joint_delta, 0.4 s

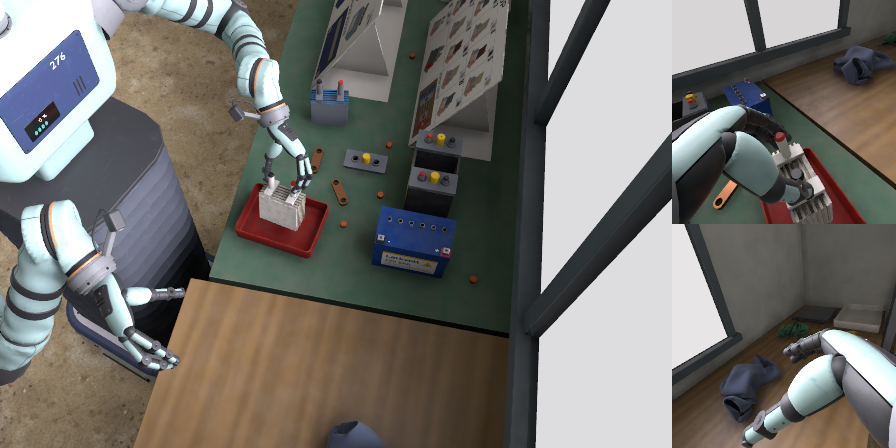R joints 37 31 -10 136 130 141 -132, 489 -217 348, 69 40 -61, 52 -86 2, 81, tips 13 -10 103, 18 89 104, 3 90 105. L joints 12 44 -19 130 60 -78 89, 415 159 153, 5 -59 -80, -99 -12 4, 50, tips 12 -7 104, 19 -69 105, 4 -71 105. Torso joints 315. Base. Camera 811 -365 1153, -23 43 -87, 87 49 2

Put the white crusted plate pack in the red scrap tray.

R498499501501500498501500 L470478500471471542446485t504471494i499513498m501516496 T501 B500500500
